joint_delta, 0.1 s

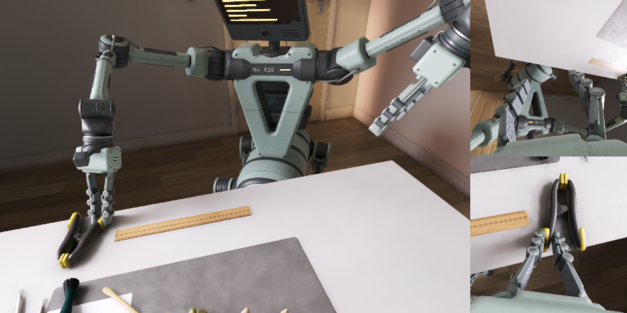R joints 116 46 -123 84 -83 57 -149, 712 -287 24, 42 4 -91, 10 -100 0, 15. L joints -36 131 40 75 150 -102 77, 507 310 217, -23 -41 -88, 86 -50 1, 82. Torso joints 185. Camera 1100 192 476, -81 -28 -52, -29 95 -7

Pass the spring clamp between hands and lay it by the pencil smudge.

R503500502500502504499492
